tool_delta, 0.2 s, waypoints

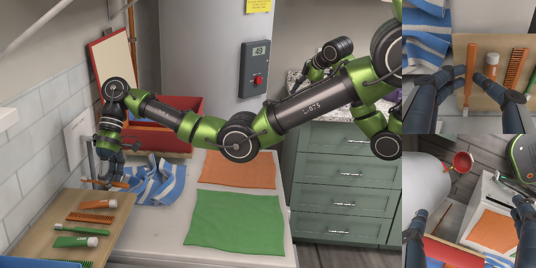R 388 435 1247, -16 98 13, 31 18 -93, 126, tips 0 -75 146, 12 74 147, -12 74 147. L -239 520 814, -5 100 1, -20 0 -98, 9, tips 0 14 145, 12 -12 146, -12 -12 147. Base. Camera 628, 0 42 91, 100 -1 0

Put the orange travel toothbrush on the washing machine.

R500500500499500501500i500500500m500500500 L521487497499498510491t500491496i500507497m500509497 B500500500
